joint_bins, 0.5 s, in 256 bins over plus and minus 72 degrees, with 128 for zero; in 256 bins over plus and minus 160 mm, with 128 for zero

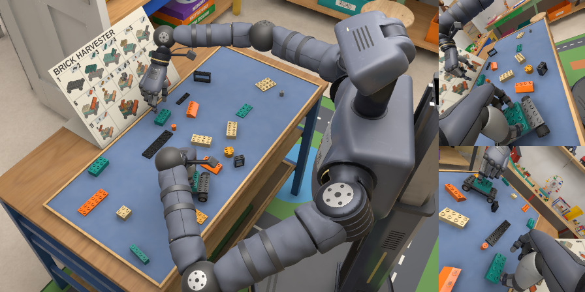R joints 80 33 -79 51 114 -74 -69, 656 -210 824, 0 0 -100, 15 99 0, 28, tips 15 17 125, 15 77 126, 6 44 74, -10 40 66, -22 39 59. L joints 66 37 -70 104 89 -66 -18, 467 40 815, -10 -1 -100, -17 98 1, 21, tips 15 -22 124, 15 -72 125, 6 -45 63, -11 -42 56, -22 -41 51. Torso joints 567. Base. Camera 191 772 1859, 17 -63 -76, -97 -25 0

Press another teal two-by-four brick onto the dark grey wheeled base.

123 129 129 128 127 131 125 76 128 128 128 128 128 128 128 128 128 128 128 128 128 128 128 128 128 128 128 128 128 128 55 127 138 129 127 120 129 128 128 133 129 131 132 128 129 131 128 128 128 128
